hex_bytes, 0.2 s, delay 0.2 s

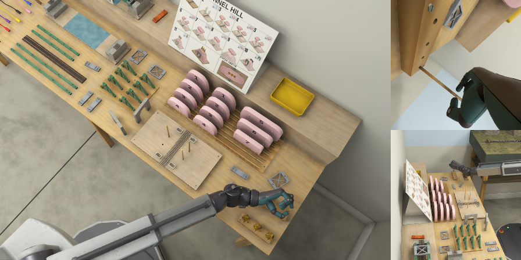R 360 1273 162, 72 0 -69, 69 0 72, 2, tips 18 32 105, 18 64 105, 7 34 82, -8 30 74, -18 31 66. Base. Camera 1386, 0 93 36, 100 0 0

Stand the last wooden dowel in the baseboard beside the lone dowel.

7FF813823800800800F9D8008008008008008007FF80680D800800800800804815800800800
